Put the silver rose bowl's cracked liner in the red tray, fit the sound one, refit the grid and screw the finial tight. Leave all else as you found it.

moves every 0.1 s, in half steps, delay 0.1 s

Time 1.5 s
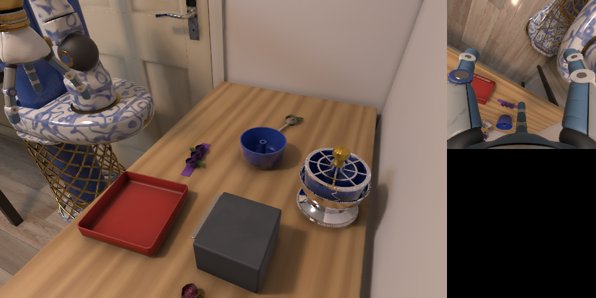C537 R400567391500600499533501594142t500418647i571541647m429541647e370486464

hold
R503498499500502500500
R516494494496508502500
R539488485492516504500e537492496
R565486478491526506500e562490491
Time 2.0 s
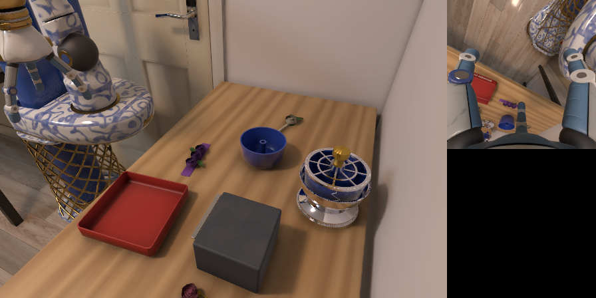C537 R404565389498600497538504592142t500418647i571541647m429541647e373485464

R593492476489536505500e579490483
R618504475488542504500e588494472
R633522481493544500500
R642540489498546496500
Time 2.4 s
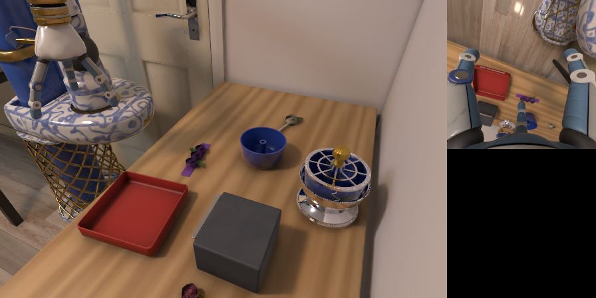C537 R427566385493599491563511577142t500418647i571541647m429541647e392484458

R641552501503544492500e582514446
R628556511505542489500e561518445
R604552514508536488500e543518450
R580542517509526489500e534516460
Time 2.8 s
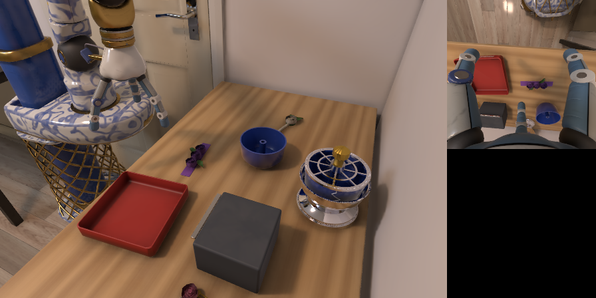C537 R456578387497600497584504554142t500418647i571541647m429541647e407487447

R552528513508516491500e519512475
R522512507503508495500e505504489
Re499500497
R500498500
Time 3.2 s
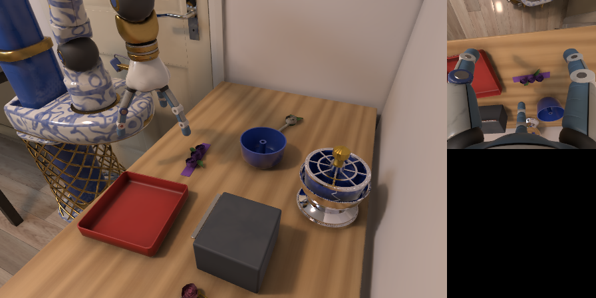C537 R460581388499600500587501549142t500418647i571541647m429541647e409489443

hold
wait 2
R500498500
R500490500e500492500
R500478500e500480500
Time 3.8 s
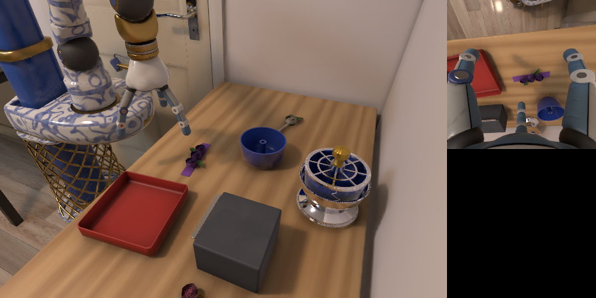C537 R460580388500600500587500549142t500418647i571541647m429541647e409488443

R500466500e500466500
R500458500e500458500
R500448500e499454502
R500448500e499454502
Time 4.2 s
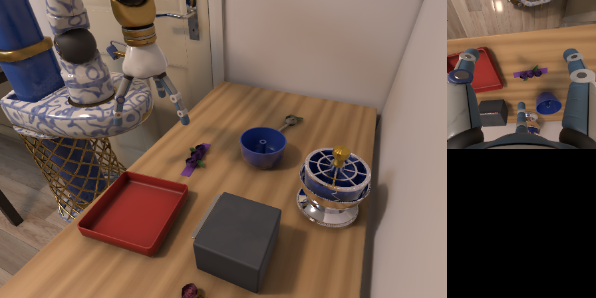C537 R460570388500600500587500549142t500418647i571541647m429541647e409480444

R500450500e499456502
R500454500e500456500
R500456500e500458500
R500460500e501458498
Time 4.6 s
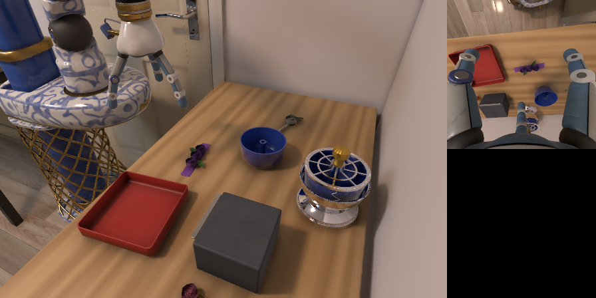C537 R460561388500600500587500549142t500418647i571541647m429541647e409471444

R500460500e500458500
R500458500e500458500
R500460500e500458500
R500458500e500458500
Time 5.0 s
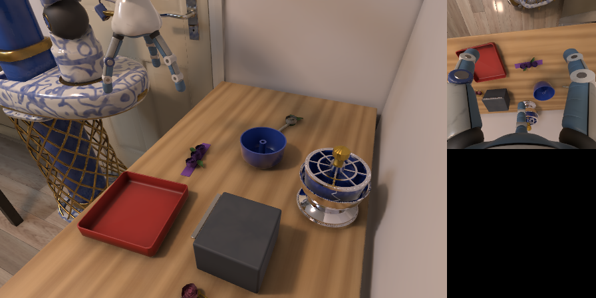C537 R460553388500600500587500549142t500418647i571541647m429541647e409462444

R500458500e500458500
R500458500e500458500
R500458500e500458500
R500458500e500458500
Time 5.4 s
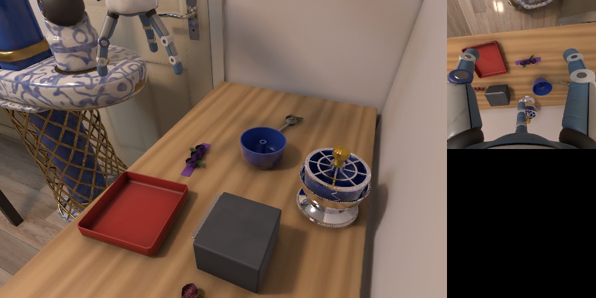C537 R460543388500600500587500549142t500418647i571541647m429541647e409453444

R500462500e501458498
R500470500e502458497
R500482500e502472497
hold
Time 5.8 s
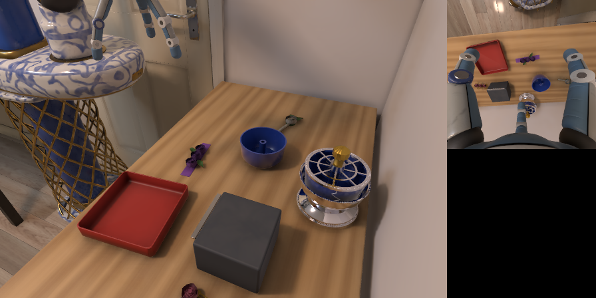C537 R460538388500600500587500549142t500418647i571541647m429541647e409445443

hold
hold
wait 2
B501500500
B506498498
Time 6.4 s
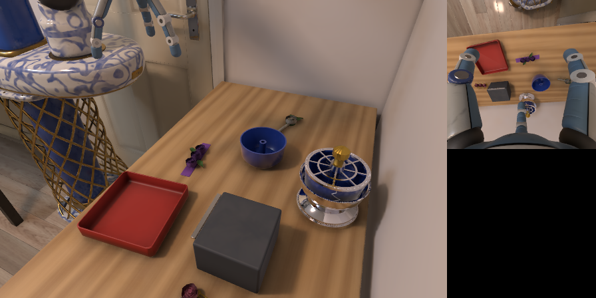C537 R461538388500600500587500549142t500418647i571541647m429541647e409445443

B514496495
B522493492
B530491490
B536489488
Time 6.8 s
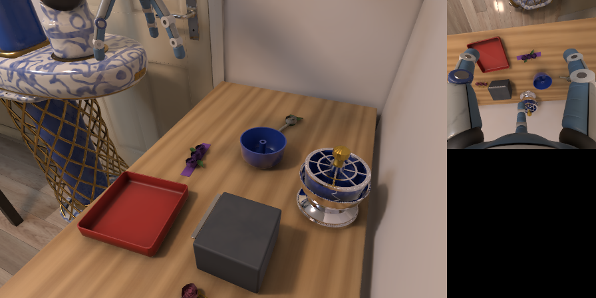C537 R465537383500600500588500548142t500418647i571541647m429541647e415445438

B540487486
B542486485
B543486485
B543487485
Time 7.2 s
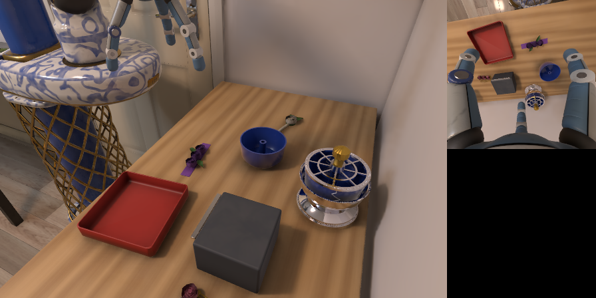C537 R475538368500600500590500544142t500418647i571541647m429541647e429445425

B540488486
B536489487
R497498501 B531490489
B524492492
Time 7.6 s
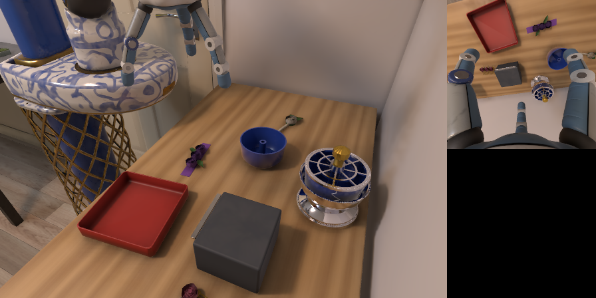C537 R485538354500600500591500540142t500418647i571541647m429541647e440445413

B516495495
B508498497
hold
hold
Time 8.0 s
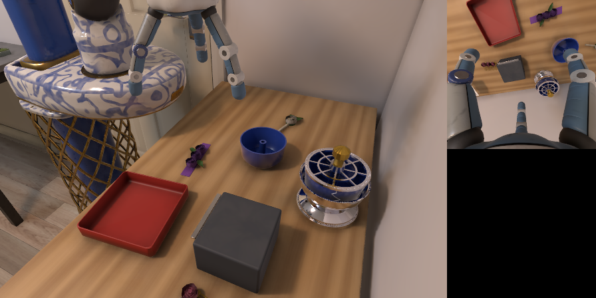C537 R488538349500600500592500539142t500418647i571541647m429541647e443445410

hold
hold
R527506499500512500500t500502500i499499500m501499500
R557510497500524500500t500507500i494497500m506496500
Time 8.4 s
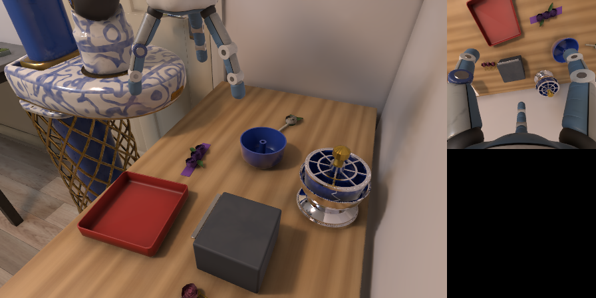C537 R488538349500600500592500538142t500418647i571541647m429541647e444446409

R585516495500534500500t500512500i490494500m510494500
R601520493500540500500t500511500i490495500m510495500
R608522493500542500500t500509500i491495500m509495500
R611522492498544499500t500506500i491495500m509495500
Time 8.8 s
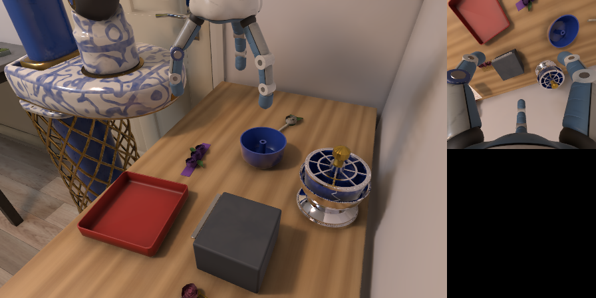C537 R510542348499600500600501510121t500431647i559535647m441534647e456452402

R610522494498546499500t500505500i491494500m509495500
R610526494498546499500t500505500i491494500m509495500
R610532494498544499500t500506500i491495500m509495500
R605540493498544499500t500507500i491495500m509494500
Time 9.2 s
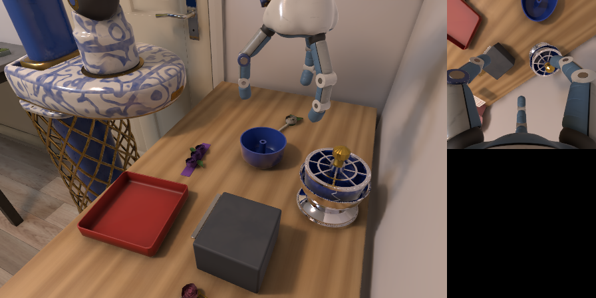C537 R533547346499600500597501477101t500438647i549528647m451528647e473465397

R590548495499542497500t500508500i490495500m510494500
R573554496499536497500t500508500i490494500m510494500
R545556497498526499500t500508500i490494500m510494500
R520552499498514499500t500508500i490494500m510495500
